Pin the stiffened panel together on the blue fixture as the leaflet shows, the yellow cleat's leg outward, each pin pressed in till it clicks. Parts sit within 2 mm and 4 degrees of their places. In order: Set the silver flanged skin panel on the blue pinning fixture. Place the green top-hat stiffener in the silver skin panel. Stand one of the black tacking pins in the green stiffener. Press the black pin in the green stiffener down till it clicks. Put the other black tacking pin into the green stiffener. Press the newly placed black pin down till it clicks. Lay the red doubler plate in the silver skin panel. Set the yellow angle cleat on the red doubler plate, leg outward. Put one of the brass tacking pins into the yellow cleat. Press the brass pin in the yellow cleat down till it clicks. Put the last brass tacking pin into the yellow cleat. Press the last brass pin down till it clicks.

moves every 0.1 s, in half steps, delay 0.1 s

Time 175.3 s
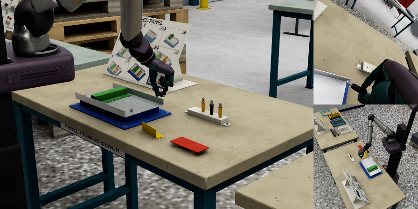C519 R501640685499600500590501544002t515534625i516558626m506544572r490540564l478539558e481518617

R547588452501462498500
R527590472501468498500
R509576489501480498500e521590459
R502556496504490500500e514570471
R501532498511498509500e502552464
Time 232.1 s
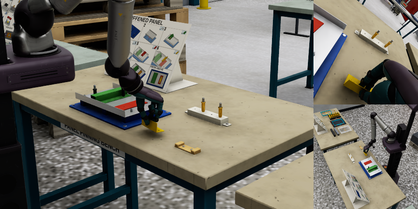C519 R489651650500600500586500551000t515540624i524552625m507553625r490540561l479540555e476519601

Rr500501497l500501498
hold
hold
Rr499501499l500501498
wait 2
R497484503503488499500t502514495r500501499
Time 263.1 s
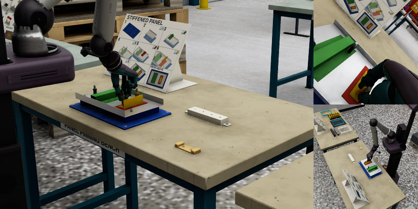C519 R465644692501600499557500582004t515536624i524555625m507556626r490540564l479540558e466505663

Rt500498500i500502500m500501500r500500501l500500501
Rt500495500i500504500m500503500r500500501l500500501
Rt500494500i500506500m500505500
Rt500494500i500507500m500508499r500500501l500500501
Rt500498500m500505499
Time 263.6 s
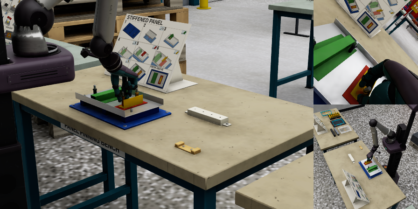C519 R465645692501600499557500582014t515531624i524560625m507560626r490540564l478540558e467507663

Rr500500501
R498496499
R498488499
R499476497
R499462497
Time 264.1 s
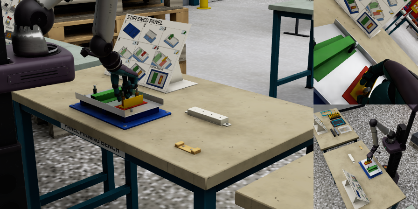C519 R465644692501600499557500582019t515529624i524564625m507564625r490540565l478540559e467506663

R500452496
R498454484502500501500
R498464473
R497484471
R496502477502500501500
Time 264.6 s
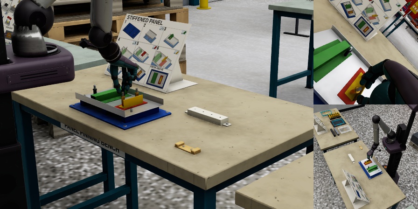C519 R465635689501600500557500582019t515530624i524564625m507564625r490540566l478540559e460497657

R499512487
R499516493
R499516497
R499516497
R499518497
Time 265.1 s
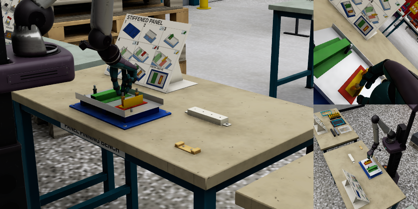C519 R465637687501600501557499582018t515530624i523561624m507564625r490540566l478540559e463499655

R499518497i501505502
Ri501506503
Ri501508503
R498516495i501509504
Ri501510504
Ri501512504
Ri502513504
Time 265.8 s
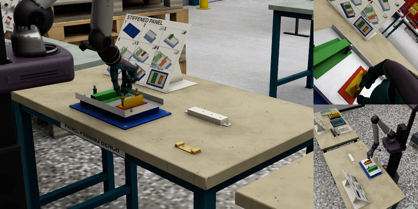C519 R465637688501600502557498582017t515529624i523558624m507564625r490540566l478540559e464500655

R498510495i502514504
R498498495i502514504
R498480495t500493500i501521502m500507500
R501454498i501521501
R500430500t500490500i500512499m499510501
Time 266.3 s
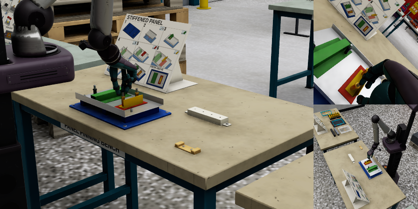C519 R465636687501600501557499582026t515528624i524571627m507566625r490540566l478540559e462498654

R499414497t500491500i499500498m499509500
R497412497t500490500i499499499m500510500
R499416497499500502500t500490500i500503499m500510500
R499428497t500490500i500507500m500509500
R500444496t500489500i500510500m500510500
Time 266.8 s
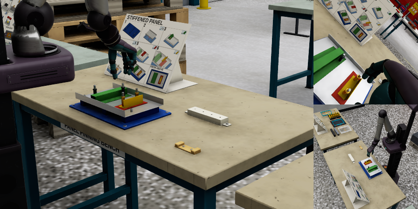C519 R465620688500600500557499582054t515513624i524582626m506581625r490540566l478540559e442483643

R500464496
R499480497
hold
R500498500m500501500
hold
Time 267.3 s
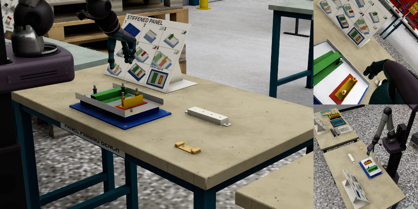C519 R465612687500600500557500582074t515502624i524592626m506591625r490540566l478540559e432479636

hold
hold
hold
hold
hold
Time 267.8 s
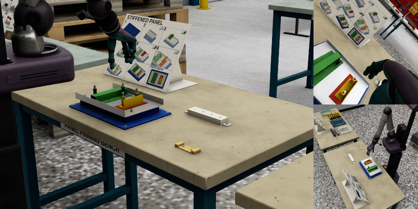C519 R465612687500600500557500582075t515502624i524592626m506592625r490540566l478540559e432479636

hold
hold
hold
hold
hold
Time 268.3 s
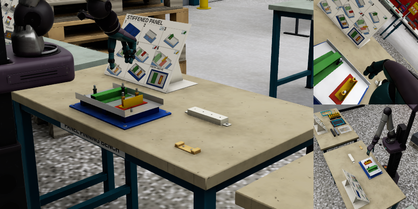C519 R465612687500600500557500582075t515502624i524592626m506592625r490540566l478540559e432479636

done
